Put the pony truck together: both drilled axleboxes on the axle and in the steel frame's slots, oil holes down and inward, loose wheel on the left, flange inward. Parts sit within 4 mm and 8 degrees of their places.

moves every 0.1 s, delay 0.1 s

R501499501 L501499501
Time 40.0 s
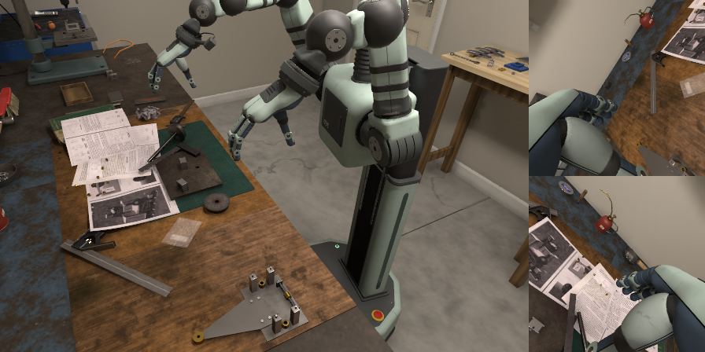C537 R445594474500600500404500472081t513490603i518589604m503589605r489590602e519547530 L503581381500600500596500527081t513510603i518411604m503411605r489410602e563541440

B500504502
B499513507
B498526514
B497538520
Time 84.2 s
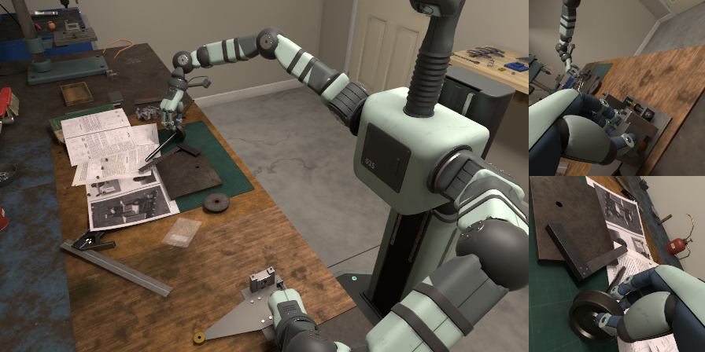C537 R432644510500600500454500411010t516531604i519555605m502554603r492534555e510581523 L514651343493596528520529407008t517466603i518444605m502447602r491467555e580589328

hold
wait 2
R501498498
hold
hold
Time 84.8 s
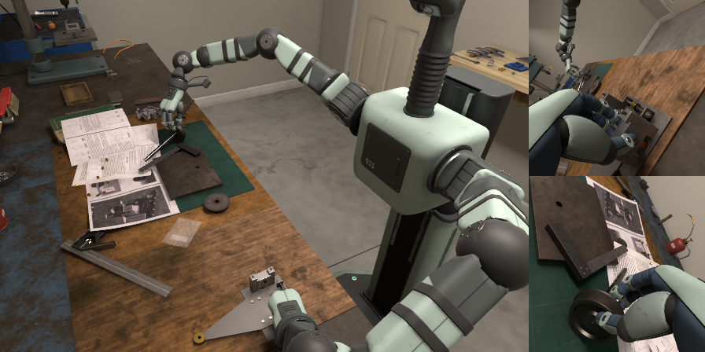C537 R432644510500600500454500411010t516532604i519555605m504554603r492534555e510581522 L514651343493596528520529407008t517466603i518444605m502447602r491467555e580589328

R501498499
hold
Lt500480490i500512496m501509495
R502493499 Lt500493498i500504499m500503499
R502486499 Lt500501500i499500500m500500501
R502476497 L502499500i499500500m500499500
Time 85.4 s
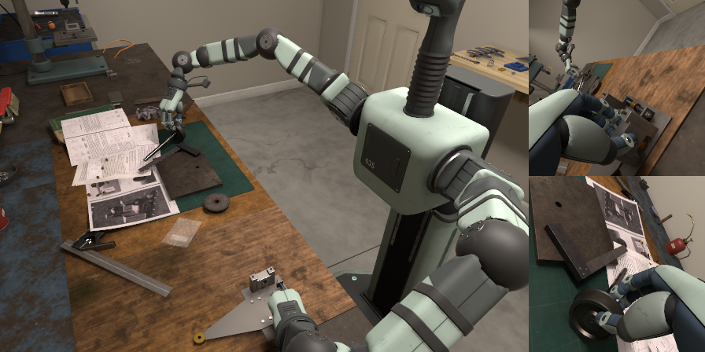C537 R432643510500600500454500411010t516532604i519555605m504554603r492534555e510581522 L514651343493596528520529407008t517466603i518443605m502446602r491467555e580589328

R505471494500498501500 Lt499501500i500499500
R511471482500494501500 L502493500t499501500
R518478470499490500500 L501486500500499500500t499503500i500497500m500498500
R521486460499487500500 L501478501498498499500t498510500i500493500m500491501
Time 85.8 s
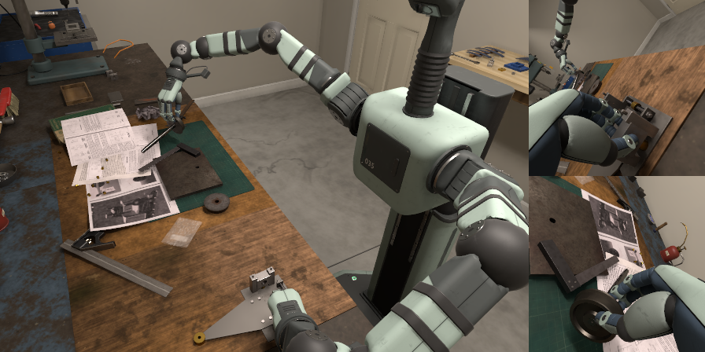C537 R434633505499600500459500409010t516532604i520555605m504554603r492534555e513574520 L514649343493596528521529407013t518469604i518441605m502445602r491467555e580588328

R522493455499486500500 L500475501496496498500t496519500i501490500m502487502
R523495454499485500500 L498481502492493497500t495521499i502492500m502488502
R524495455499485500500 L498491502488490496500t497511500i502496500m503493501
R524496456500485500500 L498496502486488495500t498503500i501500500m502498501
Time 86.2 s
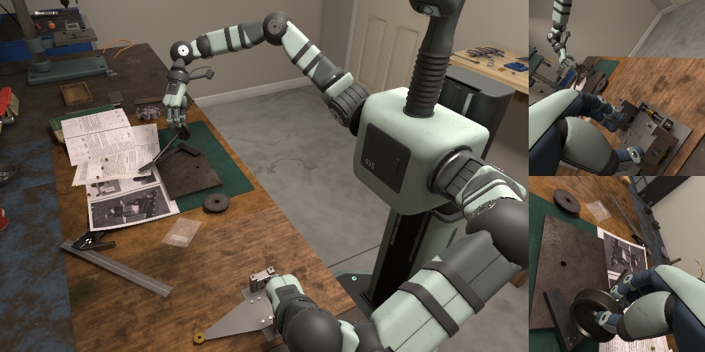C537 R443630486500600499479499402010t517532604i520555605m504554603r492534555e515567514 L513641343495598519529520407043t513487604i519432605m504432604r491467555e581576334

R523496456500485500500 L498497501487488495500i501502500m501501501
R523496454499485500500 L498497500490490496500i500503500
R524497454499485500500 L499498499493493498500m500503500
R525497454499485500500 L501499500496497499500t500499500
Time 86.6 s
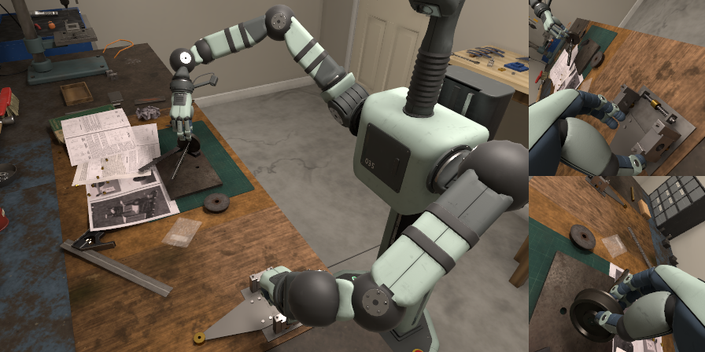C537 R452630467500600499502499400010t517532604i520555605m504554603r492534555e515562505 L512640343499600502545502410042t512488604i520433605m505432605r491467555e579565344

R525496455499485500500 Li500501500
R525496456499485500500 L502500500
R524496457499485500500
R524496457499485500500
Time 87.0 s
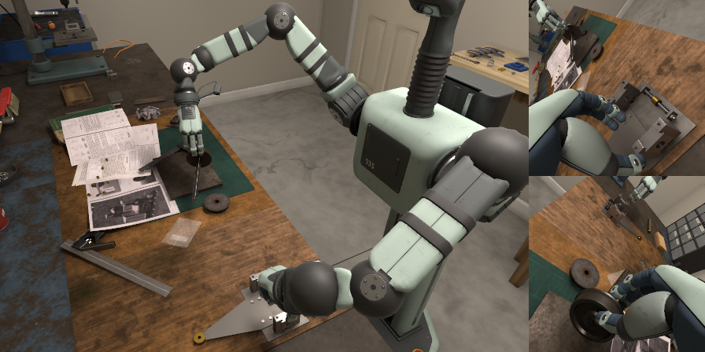C537 R462629448500600499524499403010t517532604i520555605m504554603r492534555e515560496 L512640343500600499546500411040t512487604i520434605m505434605r491467555e579565345

R523495457499485500500
R523496456499485500500
R523497456499486500500
R522499458499487500500
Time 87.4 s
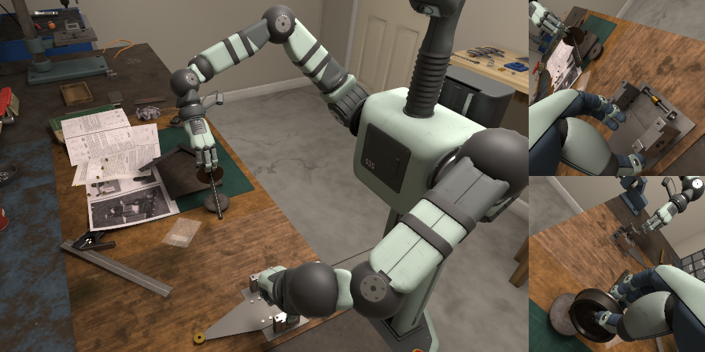C537 R471629429501600499545499411010t517532604i520555605m504554603r492534555e513560485 L512640343500600500546500411040t512487604i520435605m505434605r491467555e579565345

R520502461499488500500
R518508466499491500500
R515513472499494500500
R510513481
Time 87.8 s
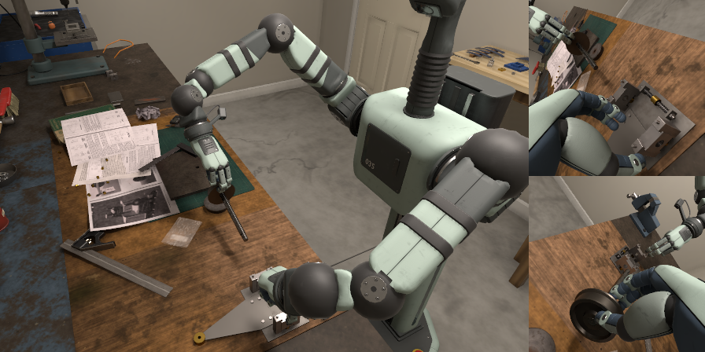C537 R479632413501600498558498419010t517532604i520555605m504554603r492534555e511563475 L512640342500600500546500411040t512487604i520435605m505434605r491467555e579565345

R506510490
R504505497
hold
hold
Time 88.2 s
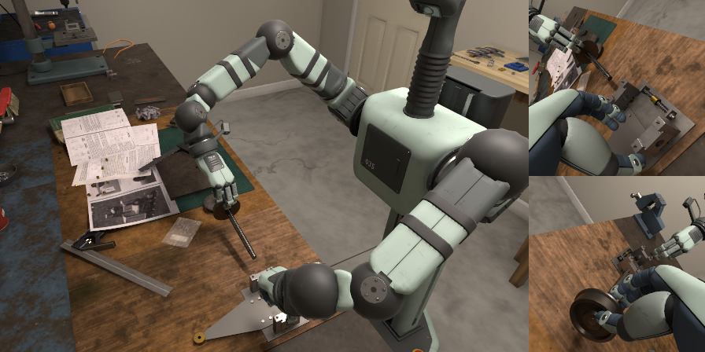C537 R481636409501600498559498419010t517532604i520555605m504554603r492534555e511564473 L512640342500600500546500411040t512487604i520435605m505434605r491467555e579565345

hold
hold
hold
hold
R501498503
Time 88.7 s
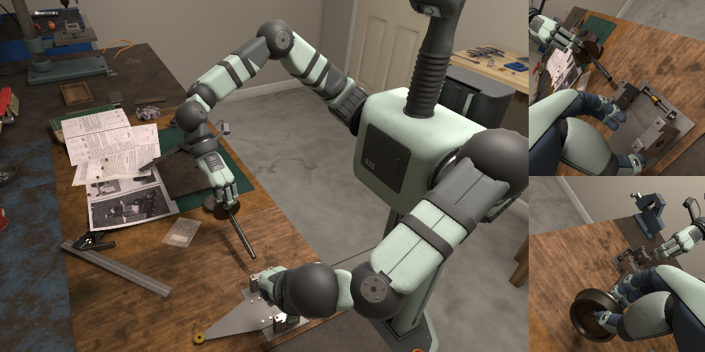C537 R481636409501600498559498419010t517532604i520555605m504554603r492534555e511564473 L512640342500600500546500411040t512487604i520435605m505434605r491467555e579565345

hold
hold
hold
Li500499500m500501500
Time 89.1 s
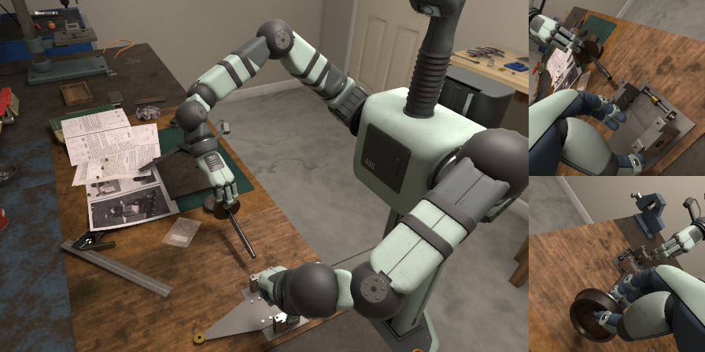C537 R481636409501600498559498419010t517532604i520555605m504554603r492534555e511564473 L512640342500600500546500411040t512487604i520435605m505434605r491467555e579565345

Lt500505501i499494501m500509496
Lt500513501i497485501m499521485
Lt500520500i495483500m500527469
Lt500519498i495483497m500520464
Li496490498m501509476
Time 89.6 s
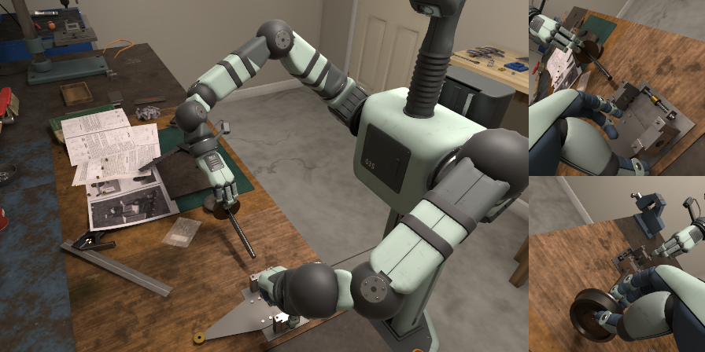C537 R481636409501600498559498419010t517532604i520555605m504554603r492534555e511564473 L512640342500600500546500411051t512502605i516419606m504459583r491467555e579565345

hold
Lm500501495
Lm500500496
hold
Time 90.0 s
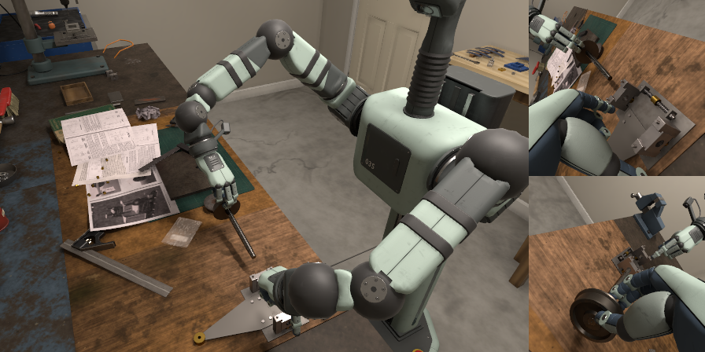C537 R481636409501600498559498419010t517532604i520555605m504554603r492534555e511564473 L512640342500600500546500411060t512510603i513411604m505464566r491467555e579565345

hold
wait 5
L501504501t500494501i499506501
L501510501t500490501i499509501
L501515501t500488501i499512501
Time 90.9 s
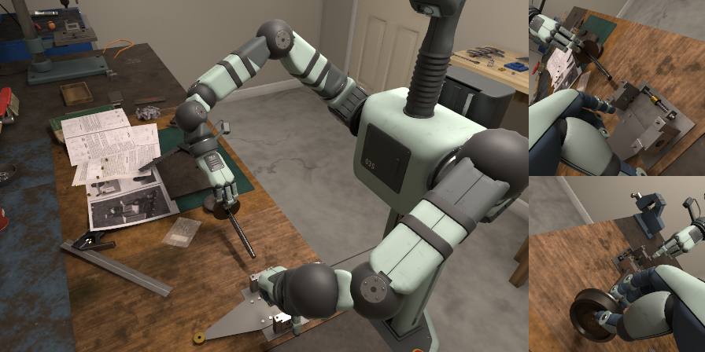C537 R481636409501600498559498419010t517532604i520555605m504554603r492534555e511564473 L512641342500600500546500411056t512508604i513415605m505463563r491467555e578565345

L501516501t500488500i500511500
L501514501t500489500i500511500
L502511502t500488500i500511500
L502505502t500493500i500506500
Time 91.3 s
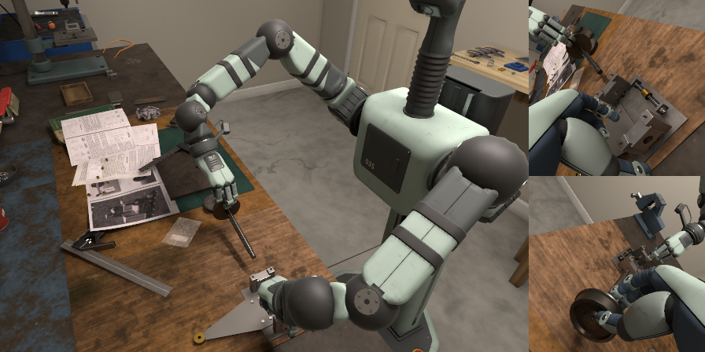C537 R481636409501600498559498419010t517532604i520555605m504554603r492534555e511564473 L512647342500600500546500411037t512495604i512427605m505463563r491467555e576567345

Lt500495500i500505500
L501499501t500497500i500505500
hold
Lt500497500
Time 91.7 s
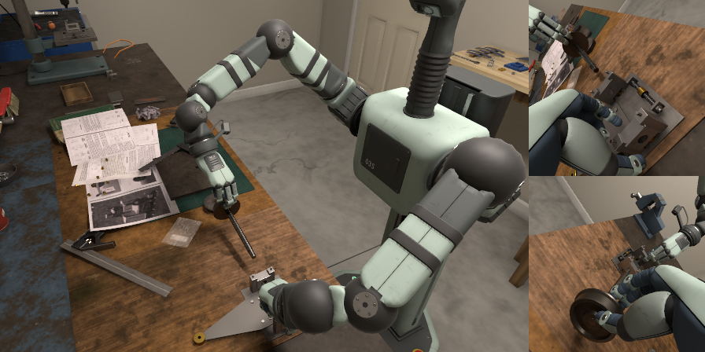C537 R481636409501600498559498419010t517532604i520555605m504554603r492534555e511564473 L512649343500600500546500411024t512487604i512436605m505463562r491467555e575568345

Lt501496500i501504500
Lt501500500i500501500
Lt500497500i500504500
Lt500496500i500504500
hold
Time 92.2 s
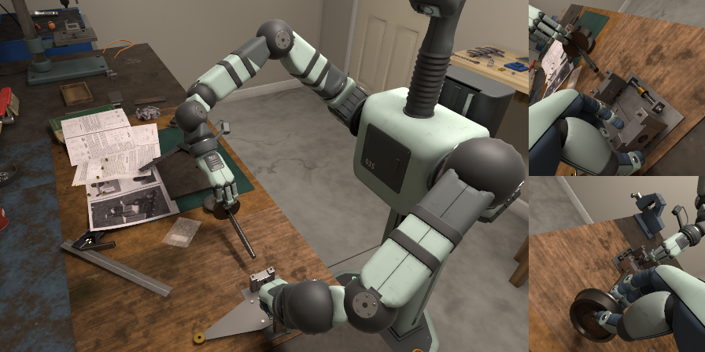C537 R481636409501600498559498419010t517532604i520555605m504554603r492534555e511564473 L512649343500600500546500411019t513484604i513440605m505464562r491467555e575568345

Lt500496500i500504500
Lt500496500i500504500
Lt500496500i500504500
Lt500496500i500504500
